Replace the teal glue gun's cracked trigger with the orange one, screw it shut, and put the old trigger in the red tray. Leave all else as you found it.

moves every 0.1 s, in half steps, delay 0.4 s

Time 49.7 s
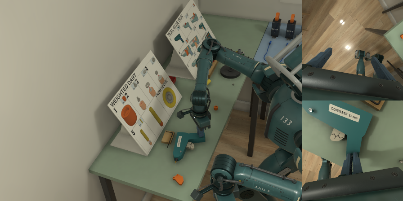C541 R521805538500600500457500590005e541740610 L524761412500600500487500599110e595721389

hold
hold
R500500500500546500510
R500500500500592500508
R500500500500614500500e503486497
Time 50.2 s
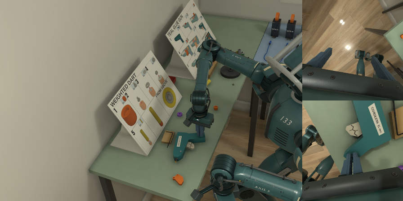C541 R521805538500600500413500549005e540742610 L524761412500600500487500599110e595721389

R500500500500614500500
R500498500500614500500
R500500500500614500500
R500500500500612500500e502486496
R500500500501612502500
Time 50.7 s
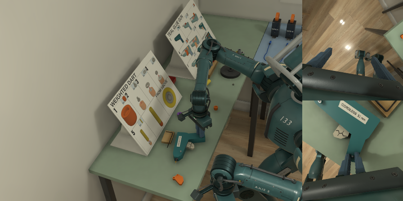C541 R521805538500600500458500591013e541741610 L524761412500600500487500599110e595721389

R500498500501614502500
R502500499500614500500e502488496
R500500500500614500500
R500500500500614500500
R500500500500614500500e503484495
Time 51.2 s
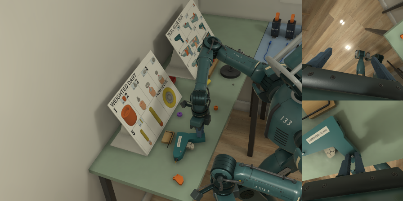C541 R521805538500600500556500583013e541738609 L524761412500600500487500599110e595721389

R500500500500612500500
R500500500501614502500
R500500500500614500500e503484495
R500500500500612500500
R500500500501612502500
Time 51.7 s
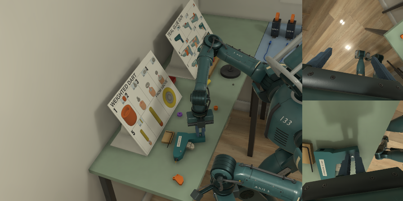C541 R521805538500600499600500495013e542735608 L524761412500600500487500599110e595721389

R500500500501614502500
R500500500500614500500e504480492
R500500500500614500500
R498500501500614500500
R500500500500612500500e505482491
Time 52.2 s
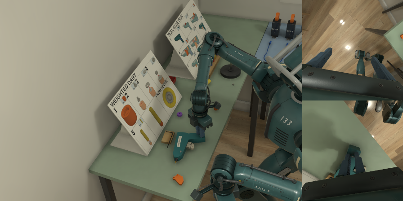C541 R521805538499600500547500412013e543731607 L524761412500600500487500599110e595721389

R500498500500612500500
R500498500501612502500
R500500500500614500500e506476488
R500502500500614500500
R500504500500606500487
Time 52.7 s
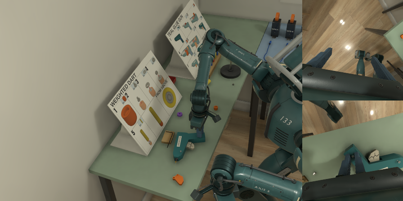C541 R521805538500600499449499414013e544726605 L524761412500600500487500599110e595721389

R500502500500566500500
R500500500500516500500
R500500500502456499500
R500500500500412500500
R500500500500392500500
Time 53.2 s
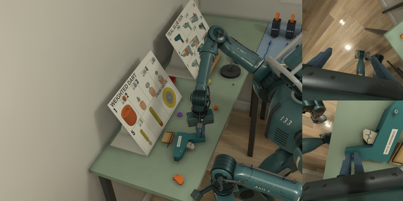C541 R521805538500600499400500494006e545720602 L524761412500600500487500599110e595721389

R500500500500388500500e496516508
R500500500500386500500
R500500500499386498500
R500500500499386498500
R500500500500388500500e496516508
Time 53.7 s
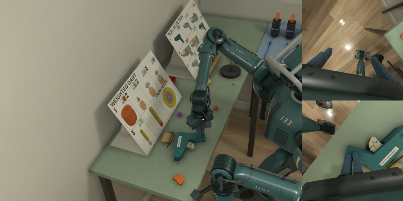C541 R521805538500600500420499440006e544723604 L524761412500600500487500599110e595721389

R500500500500386500500
R500500500500388500500
R500500500500388500500e498514507
R500500500499386498500
R500500500499386498500
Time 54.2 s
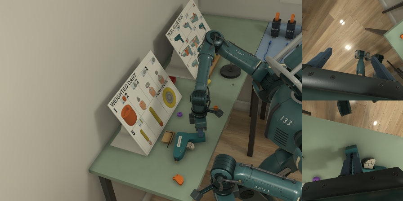C541 R521805538500600500510500400006e543728606 L524761412500600500487500599110e595721389

R500500500499386498500e497514505
R500500500500388500500
R500500500500386500500
R500500500499388498500e498512504
R500500500499386498500
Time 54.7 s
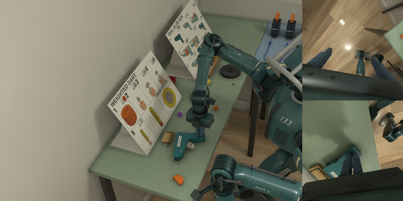C541 R521805538500600500590500457006e542733608 L524761412500600500487500599110e595721389

R500500500499388498500
R500500500500386500500e499510506
R500500500500386500500
R502500499500388500500
R502500499499388498500e498510501
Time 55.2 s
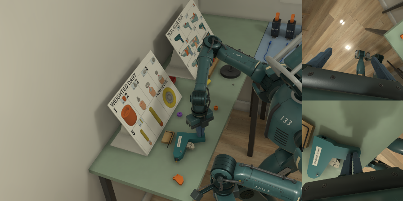C541 R521805538500600500584500555006e541736609 L524761412500600500487500599110e595721389

R500500500499388498500
R500500500500388500500
R500500500500386500500e497508500
R500500500500386500500
R500500500499394498500
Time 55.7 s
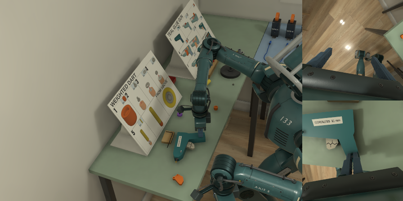C541 R521805538500600500497500600006e541739609 L524761412500600500487500599110e595721389

R500500500499432498500
hold
hold
hold
R500500500500546500510e503488500
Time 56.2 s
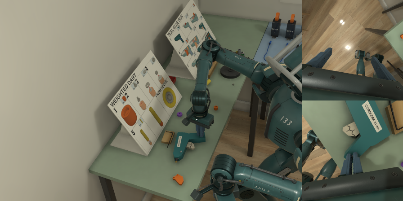C541 R521805538500600500415500553006e540742610 L524761412500600500487500599110e595721389

R500498500501590502507
R500498500501612502500
R500500500500614500500
R500500500500614500500e503486497
R500500500500612500500
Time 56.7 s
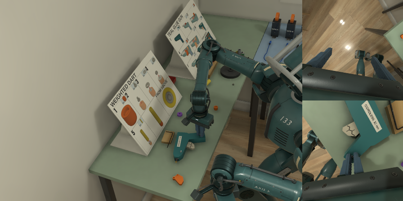C541 R521805538500600499426500567013e540742610 L524761412500600500487500599110e595721389

R500498500500612500500
R500500500500614500500e503488500
R500500500500614500500
R500500500501614502500
R500500500501612502500e502486496
